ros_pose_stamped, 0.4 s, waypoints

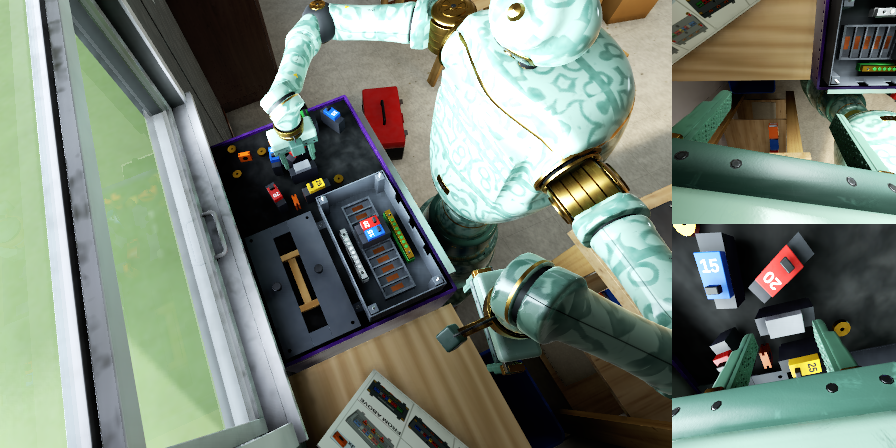R 486 -189 97, 0 0 -100, -100 1 0, 62. L 347 368 303, -2 0 -100, -23 -97 0, 110. Base. Camera 548 376 907, -9 -40 -91, -92 38 -8
right_pose: {position: {x: 0.4858, y: -0.1885, z: 0.0965}, orientation: {x: -0.703, y: 0.711, z: 0.002, w: 0.002}}
right_gripper: {position: 0.0623}
left_pose: {position: {x: 0.3474, y: 0.3680, z: 0.3025}, orientation: {x: 0.993, y: -0.118, z: -0.009, w: 0.000}}
left_gripper: {position: 0.1100}
base: {forward: 0.0000, left: 0.0000, turn_left: 0.000}

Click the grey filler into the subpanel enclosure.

right_pose: {position: {x: 0.4849, y: -0.1891, z: 0.0914}, orientation: {x: -0.703, y: 0.711, z: 0.001, w: 0.002}}
left_pose: {position: {x: 0.3474, y: 0.3675, z: 0.3027}, orientation: {x: 0.993, y: -0.118, z: -0.008, w: 0.000}}
base: {forward: 0.0000, left: 0.0001, turn_left: 0.000}
